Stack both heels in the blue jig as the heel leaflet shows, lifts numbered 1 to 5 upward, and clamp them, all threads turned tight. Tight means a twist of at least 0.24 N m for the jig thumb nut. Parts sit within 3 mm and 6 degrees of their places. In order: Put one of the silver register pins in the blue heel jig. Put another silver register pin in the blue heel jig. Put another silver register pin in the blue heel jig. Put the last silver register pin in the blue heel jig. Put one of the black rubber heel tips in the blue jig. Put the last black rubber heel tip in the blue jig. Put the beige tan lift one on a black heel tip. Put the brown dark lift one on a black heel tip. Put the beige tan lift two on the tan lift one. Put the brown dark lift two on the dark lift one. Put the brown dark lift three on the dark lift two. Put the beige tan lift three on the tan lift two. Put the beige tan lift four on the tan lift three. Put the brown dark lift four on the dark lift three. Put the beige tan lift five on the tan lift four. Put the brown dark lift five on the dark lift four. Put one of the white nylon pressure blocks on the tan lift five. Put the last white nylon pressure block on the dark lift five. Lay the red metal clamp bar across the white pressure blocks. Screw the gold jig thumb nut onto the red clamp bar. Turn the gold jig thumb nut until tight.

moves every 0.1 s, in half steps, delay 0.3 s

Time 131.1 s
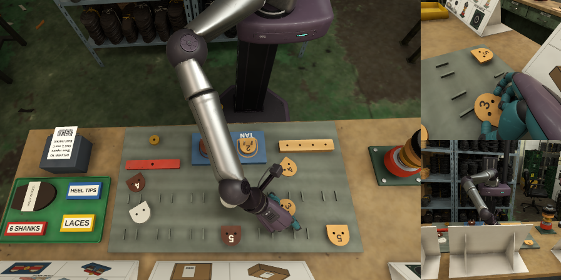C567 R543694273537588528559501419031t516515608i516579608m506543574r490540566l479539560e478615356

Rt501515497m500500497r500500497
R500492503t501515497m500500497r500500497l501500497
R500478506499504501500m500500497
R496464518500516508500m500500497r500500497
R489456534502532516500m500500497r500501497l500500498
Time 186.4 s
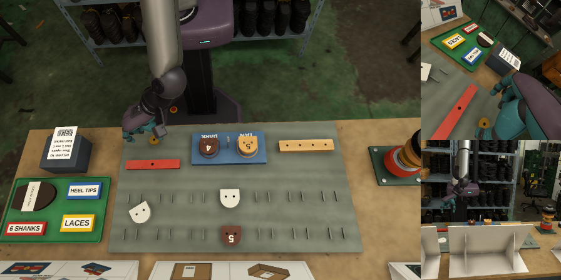C567 R443660318501600491400500492043t515507624i515586625m506543574r490540566l478539559e474534374

R587532412497498500500
R587532409497498500500
R587532409e542562443
R587532409497498500500
R587532409497498500500
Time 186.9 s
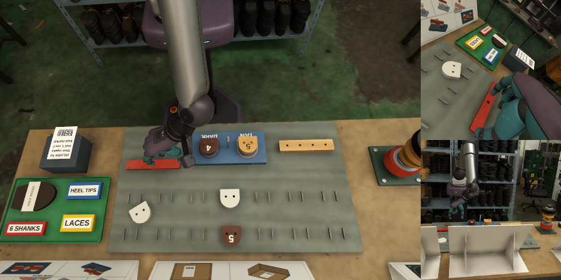C567 R461666299500600490400499490043t515506624i515587625m506543574r490540566l478539559e480544362

R587532409496498499500
R586532408496498499500
R586532408
R586532408496498501500
R584532409e542612460
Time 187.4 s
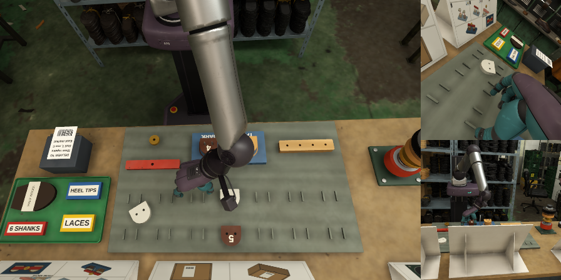C567 R481674278500599488401499489043t515506624i515587625m506543574r490540566l478539559e489560349

R580532416
R559532437496498499500
R534530463
R514518483
hold
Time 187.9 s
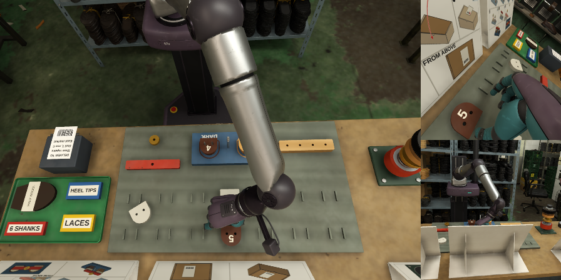C567 R499681258499599487401498488043t515506624i515587625m506543574r490540566l478539559e497585340

R500500500
hold
hold
R499512501500500500500
R497526500
R496536501
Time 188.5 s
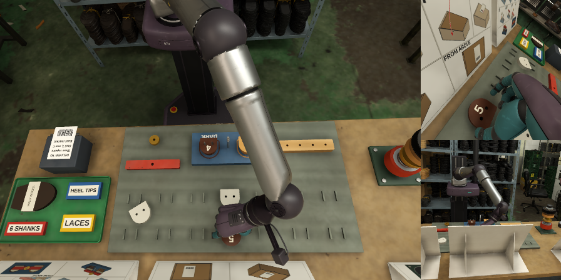C567 R501684256500599486401498488043t515506624i515587625m506543574r490540566l478539559e497589339

R496532501
R497520503
hold
hold
Rt500505500i500495500
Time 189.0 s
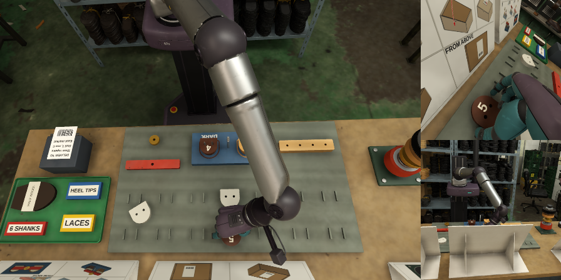C567 R501690256500599486401498488043t515506624i515587625m506543574r490540566l478539559e498594338

hold
Ri500495500
R497502503501500501500t500505500i500495500
Ri500495500
Rt500505500i500495500
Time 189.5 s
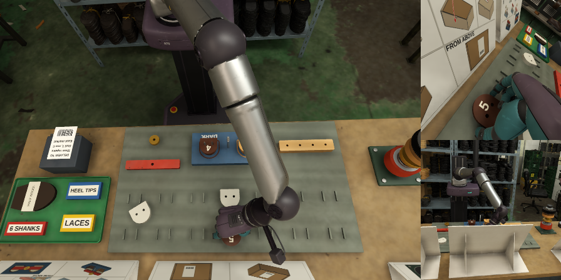C567 R501690256500599486401499488040t515508624i515582625m506543574r490540566l478539559e498594338

hold
Rt500515499i501488498m500500498r500500498l501500498
Rt501525497i502479496m500500497r500500497
Rt501529496i502476495m500500497l501500497
Rt502531495i503476494m500500497r500500497
Ri503476494m500500497r500500497l501500498
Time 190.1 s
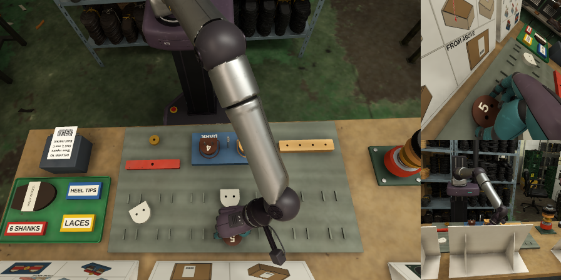C567 R501690256500599487401499488037t515508624i515577625m506543573r490540565l479539558e497594338

Rt501530495m500500497l500500498
Rm500500497r500500497l500500498
hold
Rm500500497r500501497l500501498
R494500503
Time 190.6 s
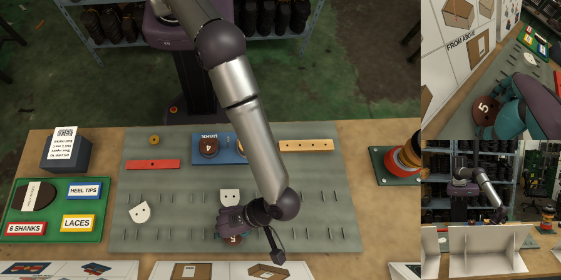C567 R502690256501599487401499488036t515509624i516576625m506544568r490540560l479540554e497594338

R494490503m500500497r500501498l500501498
R494476509
R492458531t502530495i502475494m500501498r499501498l500501499
R488446561e500404528
R481444591e503382542
R474448609e502380552
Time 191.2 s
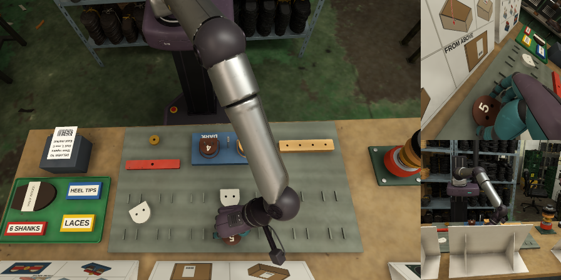C567 R501687257500599487401498488035t514510624i515576625m506544564r490541557l478541552e497590339

R471452620e496386558
R470454625e495396562
R470454625
R471454623
R471454623
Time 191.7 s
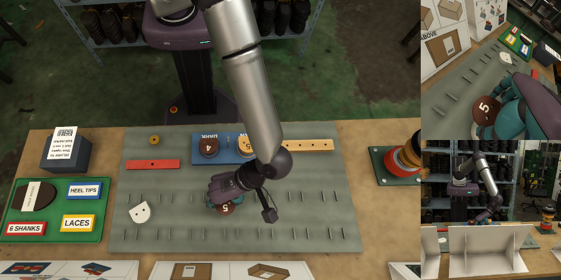C567 R496676280500599486401498488036t514510624i514577625m506545563r490542556l478542551e497563351

R471454623
R471456623500500500500e484428576
R471462623e484436576
R473480622e489450568
R472498616
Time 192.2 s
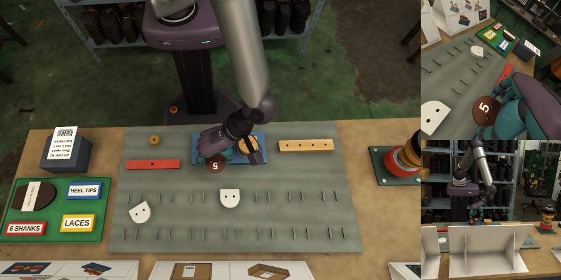C567 R490666308500599486401498488036t514510624i514577625m506545563r490542556l478542551e493544367

R478510593
R483512565
R490508535
hold
hold
